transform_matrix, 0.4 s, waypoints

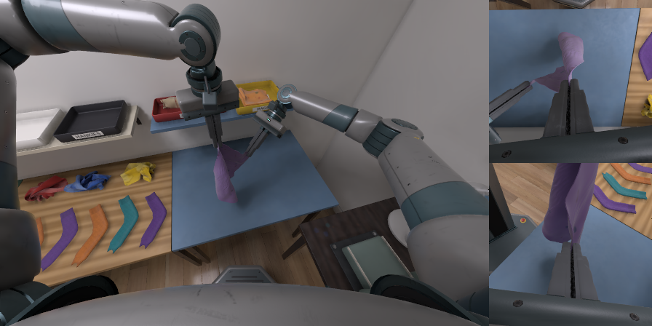R 578 -18 303, -47 56 -68, 75 67 4, 2. L 480 81 464, 6 1 -100, -38 92 -1, 2. Base. Head 0 52. Camera 133 0 806, 62 0 -79, 0 -100 0
right matrix: -0.475 0.746 -0.467 0.578 0.491 0.665 0.563 -0.018 0.731 0.038 -0.682 0.303; gripper: 0.002
left matrix: -0.921 -0.384 0.064 0.480 -0.384 0.923 0.013 0.081 -0.064 -0.012 -0.998 0.464; gripper: 0.002
base: 0.000 0.000 0.000
head: -0.001 0.902

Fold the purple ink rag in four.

right matrix: -0.612 0.655 -0.443 0.592 0.491 0.754 0.437 -0.030 0.621 0.050 -0.782 0.306; gripper: 0.000
left matrix: -0.936 -0.344 0.078 0.462 -0.344 0.939 0.014 0.065 -0.078 -0.013 -0.997 0.445; gripper: 0.000
head: -0.001 0.901
